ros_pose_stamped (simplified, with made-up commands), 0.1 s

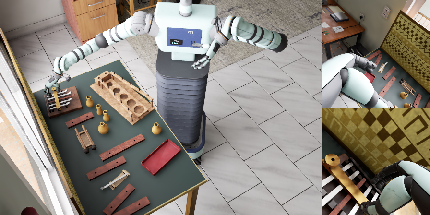R 289 -740 97, 0 1 -100, 57 -82 -1, 37, tips 13 14 104, 18 64 105, 3 64 105. L 424 61 584, -16 -86 -49, -91 -7 41, 81, tips 13 10 103, 18 -89 104, 3 -89 105. Base. Camera 1478 48 1535, -62 -8 -78, -11 99 -1
right_pose: {position: {x: 0.2893, y: -0.7401, z: 0.0966}, orientation: {x: -0.955, y: -0.296, z: 0.000, w: 0.003}}
right_gripper: {position: 0.0374}
right_thumb: {thumb_x: 0.0127, thumb_y: 0.0139, thumb_z: 0.1044}
right_index: {index_x: 0.0182, index_y: 0.0639, index_z: 0.1054}
right_middle: {middle_x: 0.0034, middle_y: 0.0640, middle_z: 0.1052}
left_pose: {position: {x: 0.4243, y: 0.0606, z: 0.5843}, orientation: {x: 0.696, y: -0.512, z: 0.220, w: 0.453}}
left_gripper: {position: 0.0806}
left_thumb: {thumb_x: 0.0127, thumb_y: 0.0103, thumb_z: 0.1033}
left_index: {index_x: 0.0178, index_y: -0.0890, index_z: 0.1043}
left_middle: {middle_x: 0.0034, middle_y: -0.0895, middle_z: 0.1053}
base: {forward: 0.0000, left: 0.0000, turn_left: 0.000}

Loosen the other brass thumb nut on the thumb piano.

right_pose: {position: {x: 0.3124, y: -0.7288, z: 0.0967}, orientation: {x: -0.993, y: -0.122, z: -0.001, w: 0.001}}
right_thumb: {thumb_x: 0.0129, thumb_y: 0.0140, thumb_z: 0.1045}
right_index: {index_x: 0.0182, index_y: 0.0643, index_z: 0.1053}
right_middle: {middle_x: 0.0034, middle_y: 0.0638, middle_z: 0.1052}
left_pose: {position: {x: 0.4244, y: 0.0605, z: 0.5844}, orientation: {x: 0.696, y: -0.512, z: 0.221, w: 0.453}}
